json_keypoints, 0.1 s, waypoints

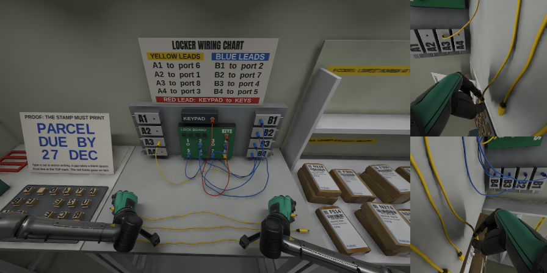R 374 -294 44, 6 -76 -64, 100 4 5, 1, tips 14 35 125, 16 59 126, 7 44 69, -10 41 61, -21 40 55. L 400 320 36, 13 77 -62, -99 14 -4, 1, tips 14 -35 125, 16 -59 126, 6 -44 69, -10 -41 61, -21 -40 55. Base. Head 0 36. Camera 111 0 609, 78 0 -63, 0 -100 0
{"right": {"points": [366.4, -202.2, 120.5, 363.3, -294.3, 43.0, 384.4, -293.6, 44.1], "thumb": [14.0, 35.3, 124.9], "index": [16.0, 59.1, 125.6], "middle": [6.6, 43.6, 68.9], "ring": [-9.7, 40.9, 61.4], "little": [-21.3, 40.2, 55.3]}, "left": {"points": [384.8, 227.0, 110.3, 390.0, 321.3, 35.5, 411.0, 318.4, 36.3], "thumb": [14.3, -35.1, 124.8], "index": [15.7, -58.7, 125.8], "middle": [6.2, -44.1, 68.9], "ring": [-9.5, -40.6, 61.0], "little": [-21.2, -40.3, 55.4]}, "base": [0.0, 0.0, 0.000], "head": [0.000, 0.627]}

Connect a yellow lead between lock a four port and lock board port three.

{"right": {"points": [360.1, -181.6, 140.5, 371.7, -273.7, 63.8, 392.0, -269.7, 64.9], "thumb": [15.9, 39.8, 123.0], "index": [16.6, 53.6, 124.4], "middle": [6.6, 43.5, 68.6], "ring": [-9.8, 41.1, 61.4], "little": [-21.0, 40.2, 55.1]}, "left": {"points": [378.4, 217.4, 123.7, 395.5, 312.6, 52.0, 414.7, 307.1, 52.0], "thumb": [15.2, -42.1, 122.6], "index": [16.6, -52.8, 124.1], "middle": [6.2, -44.0, 68.7], "ring": [-9.6, -40.6, 60.7], "little": [-20.9, -40.3, 55.4]}, "base": [0.2, 0.4, 0.000], "head": [0.018, 0.627]}
